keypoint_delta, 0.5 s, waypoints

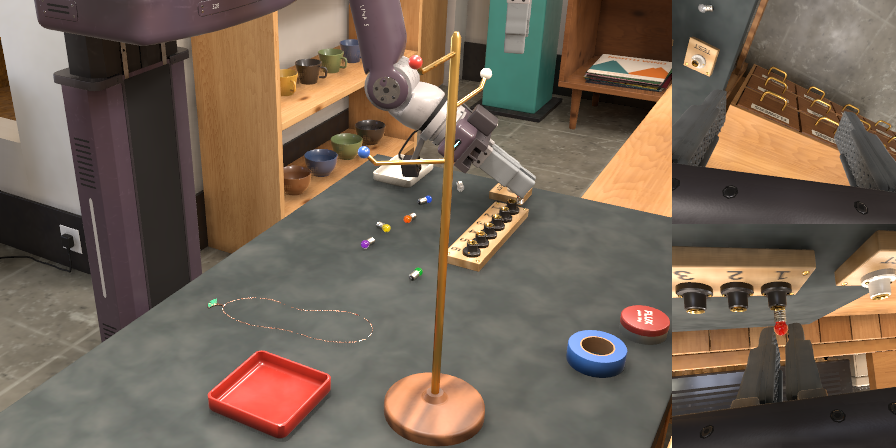R 251 470 1047, 79 56 -24, 24 7 97, 11. L 272 324 1263, 0 100 -1, 26 1 97, 94. Camera 526, 0 45 89, 100 1 0

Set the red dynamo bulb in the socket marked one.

R490494503502500504500499496 L500500500
